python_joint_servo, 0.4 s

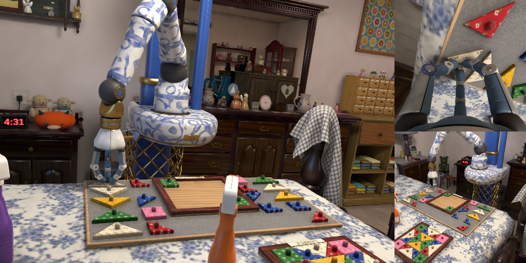R joints 27 46 -16 112 27 25 -59, 385 -271 37, 0 0 -100, 100 -7 0, 12, tips 0 -14 146, 12 7 147, -13 7 147. Torso joints 470. Base. Camera 1343 -388 388, -91 36 -20, 35 93 10
arm.servo_j([0.474, 0.800, -0.271, 1.960, 0.474, 0.439, -1.027])
arm.gripper.move(0.012)
arm.move_thumb(0.000, -0.014, 0.146)
arm.move_index(0.012, 0.007, 0.147)
arm.move_middle(-0.013, 0.007, 0.147)
torso.move(0.470)
base.move(0.000, 0.000, 0.000)

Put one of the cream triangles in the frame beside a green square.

arm.servo_j([0.471, 0.792, -0.275, 1.963, 0.472, 0.445, -1.025])
arm.gripper.move(0.000)
arm.move_thumb(0.000, -0.009, 0.144)
arm.move_index(0.003, 0.002, 0.143)
arm.move_middle(-0.002, 0.002, 0.142)
